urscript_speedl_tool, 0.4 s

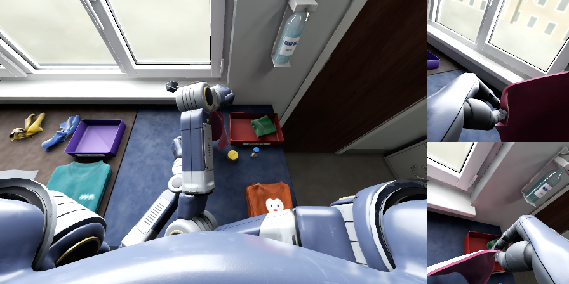R 17 435 396, 8 98 17, 48 -19 86, 0, tips 9 46 122, 17 51 125, 6 45 63, -10 43 56, -22 42 51. L -94 580 353, 48 43 76, 77 19 -60, 0, tips 16 -40 125, 16 -53 126, 6 -45 63, -10 -43 56, -22 -42 51. Base. Head 0 60. Camera 777, 0 87 50, 100 0 0

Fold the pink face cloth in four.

speedl(in_tool([-0.004, -0.025, 0.012, 0.03, 0.20, -0.18]), a=5) # right
rq_move(254) # right
set_thumb([0.000, 0.000, 0.000]) # right
set_index([0.000, 0.000, 0.000]) # right
set_middle([0.000, 0.000, 0.000]) # right
set_ring([0.000, 0.000, 0.000]) # right
set_little([0.000, 0.000, 0.000]) # right
speedl(in_tool([-0.016, -0.054, -0.048, -0.24, 0.10, 0.45]), a=5) # left
rq_move(253) # left
set_thumb([0.000, 0.000, 0.000]) # left
set_index([0.000, 0.000, 0.000]) # left
set_middle([0.000, 0.000, 0.000]) # left
set_ring([0.000, 0.000, 0.000]) # left
set_little([0.000, 0.000, 0.000]) # left
set_base([0.000, 0.000, 0.000])
set_head([0.00, 0.00])
